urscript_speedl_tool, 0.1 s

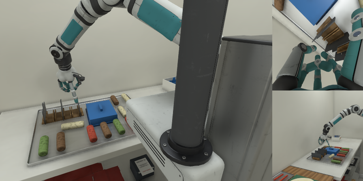R -366 349 859, -9 92 39, -98 -1 -20, 21, tips 0 -18 146, 111 -36 130, 11 15 147, -10 15 147, 20 6 93. Base. Camera 1375, 0 39 92, 100 0 0

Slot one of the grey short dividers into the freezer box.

speedl(in_tool([0.053, 0.282, -0.023, -0.13, -0.02, -0.36]), a=5)
rq_move(222)
set_thumb([0.000, 0.000, 0.000])
set_index([0.000, 0.000, 0.000])
set_middle([0.000, 0.000, 0.000])
set_ring([0.000, 0.000, 0.000])
set_little([0.000, 0.000, 0.000])
set_base([0.000, 0.000, 0.00])
